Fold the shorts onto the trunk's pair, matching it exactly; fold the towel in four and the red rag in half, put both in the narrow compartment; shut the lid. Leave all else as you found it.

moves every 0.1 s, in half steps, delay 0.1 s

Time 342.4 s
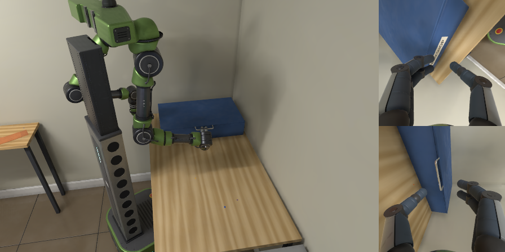C536 R519758583500524597500403524059t500461645i512538647m488538647e440700514 L424756629550580534434560456030t500524645i512477646m488477647e338676575

hold
hold
hold
hold
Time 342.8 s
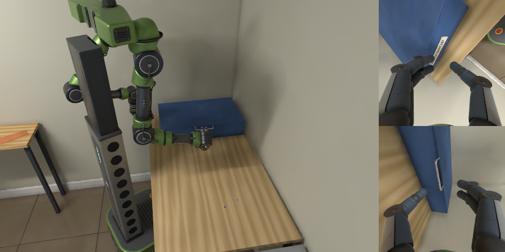C536 R519758583500524597500403524059t500461645i512538647m488538647e440700514 L424756629550580534434560456030t500524645i512477646m488477647e338676575

hold
hold
hold
hold
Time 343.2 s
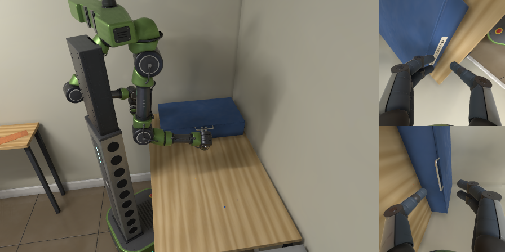C536 R519758583500524597500403524059t500461645i512538647m488538647e440700514 L424756629550580534434560456030t500524645i512477646m488477647e338676575

done
